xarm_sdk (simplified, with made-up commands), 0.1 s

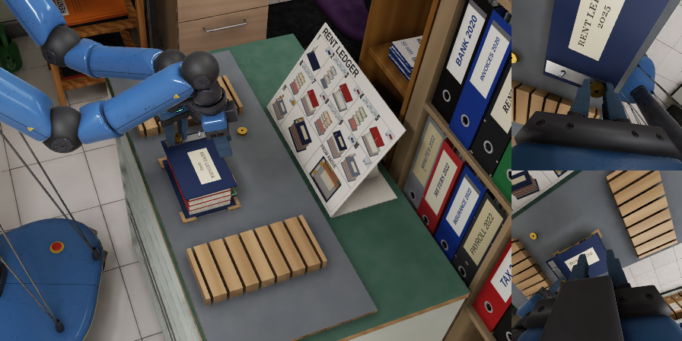R 656 -147 240, 23 3 -97, 7 -100 -1, 34. L 535 -10 122, 0 0 -100, -83 -56 0, 24. Base. Camera 663 -1153 1309, 4 66 -75, 100 -1 5
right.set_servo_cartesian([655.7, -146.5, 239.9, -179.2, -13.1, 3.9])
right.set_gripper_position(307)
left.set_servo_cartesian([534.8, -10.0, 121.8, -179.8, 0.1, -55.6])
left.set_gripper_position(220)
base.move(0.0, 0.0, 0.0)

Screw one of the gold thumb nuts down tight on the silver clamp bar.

right.set_servo_cartesian([655.9, -146.4, 239.8, -179.2, -13.1, 3.9])
left.set_servo_cartesian([534.7, -10.8, 121.5, -179.8, 0.1, -84.6])
left.set_gripper_position(0)
base.move(-0.1, 0.1, 0.0)
